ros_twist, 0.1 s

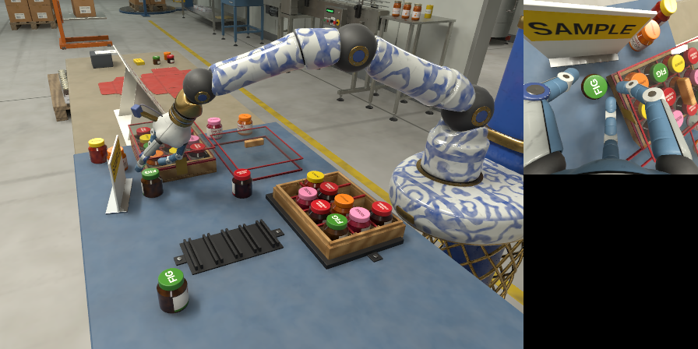R 743 -315 98, 38 -46 -80, -77 -64 1, 46, tips 0 -58 146, 15 9 147, -16 9 147. Base. Camera 882 579 545, -38 -78 -49, -90 43 2

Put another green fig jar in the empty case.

twist: {linear: {x: -0.003, y: -0.006, z: -0.080}, angular: {x: 0.00, y: 0.00, z: 0.00}}
gripper: {position: 0.046}
thumb: {thumb_x: 0.000, thumb_y: 0.000, thumb_z: 0.000}
index: {index_x: 0.000, index_y: 0.000, index_z: 0.000}
middle: {middle_x: 0.000, middle_y: 0.000, middle_z: 0.000}
cmd_vel: {linear: {x: 0.000, y: 0.000}, angular: {z: 0.00}}
